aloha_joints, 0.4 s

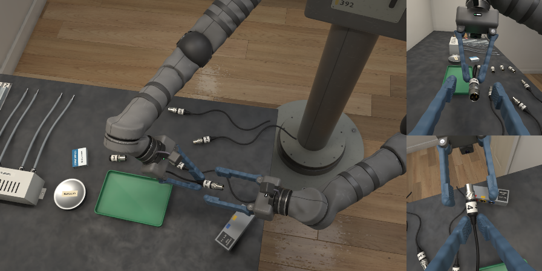R joints 60 27 -19 52 126 -138 -31, 654 -277 159, -4 63 -78, 100 6 0, 12. L joints 62 -1 -60 45 -74 59 -100, 652 -223 171, 3 -97 -25, -100 -1 -8, 66. Camera 956 -63 1167, -38 -22 -90, -37 93 -7
[1.082, -0.016, -1.051, 0.787, -1.290, 1.036, -1.740, 0.53, 1.046, 0.473, -0.332, 0.902, 2.191, -2.415, -0.533, 0.09]

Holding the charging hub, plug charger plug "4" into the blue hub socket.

[1.058, 0.164, -1.092, 1.044, -1.385, 0.899, -1.377, 0.53, 1.007, 0.477, -0.315, 0.943, 2.112, -2.357, -0.543, 0.00]
